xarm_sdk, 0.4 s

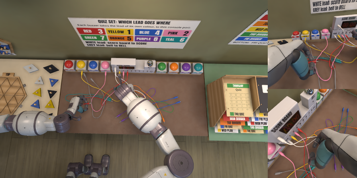R 717 -304 115, 14 61 -78, 21 -79 -58, 10, tips 24 37 133, 26 80 136, 9 55 93. L 609 -72 77, 12 -42 -90, -96 -28 0, 0, tips 24 -41 133, 28 -65 136, 9 -56 78. Base. Camera 469 -406 1236, 22 0 -98, 3 -100 1
right.set_servo_cartesian([716.6, -303.6, 115.1, -143.2, -13.5, 4.9])
right.set_gripper_position(75)
right.move_thumb(24.0, 36.8, 133.5)
right.move_index(26.0, 80.4, 135.7)
right.move_middle(8.8, 54.8, 92.8)
left.set_servo_cartesian([608.9, -71.5, 77.2, -179.9, -25.8, -73.6])
left.set_gripper_position(0)
left.move_thumb(24.2, -41.1, 133.3)
left.move_index(27.7, -65.2, 135.9)
left.move_middle(8.8, -55.8, 78.4)
base.move(0.0, 0.0, 0.0)

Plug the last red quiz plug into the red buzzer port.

right.set_servo_cartesian([692.8, -252.3, 93.0, -146.9, -14.0, 18.3])
right.set_gripper_position(73)
right.move_thumb(24.3, 36.4, 133.3)
right.move_middle(8.8, 54.5, 92.4)
left.set_servo_cartesian([629.3, -56.1, 85.2, -180.6, -25.5, -55.3])
left.move_thumb(27.2, -62.0, 122.2)
left.move_index(32.4, -45.4, 122.6)
left.move_middle(8.8, -55.8, 78.3)
base.move(0.1, 0.0, 0.0)
